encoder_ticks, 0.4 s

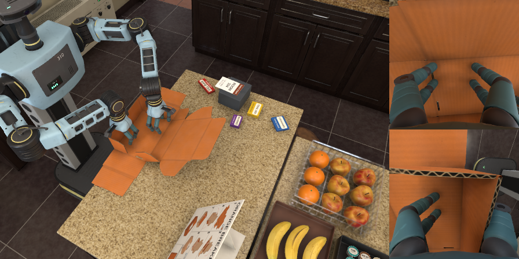R joints 93 27 -94 99 -88 87 68, 449 -55 889, 0 0 -100, -100 -5 0, 50, tips 18 -34 131, 19 32 131, -19 33 132, -19 -34 131. L joints 99 21 -104 77 -82 77 -35, 547 71 888, 8 -3 -100, -1 -100 3, 60, tips 19 39 131, 19 -38 131, -19 -40 131, -19 39 131. Torso joints 624. Base. Camera 1046 -546 1883, -28 53 -80, 89 46 -1
3103,2355,983,3169,1048,3038,2825,50,18,-34,131,19,32,131,-19,33,132,-19,-34,131,3176,2282,860,2926,1116,2926,1648,60,19,39,131,19,-38,131,-19,-40,131,-19,39,131,624,0,0,2048

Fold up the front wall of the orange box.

3093,2353,975,3166,1038,3027,2825,48,18,-34,131,19,30,131,-19,31,132,-19,-35,131,3210,2280,872,2931,1128,2967,1652,61,19,38,131,19,-38,131,-19,-35,132,-19,39,133,623,0,0,2048
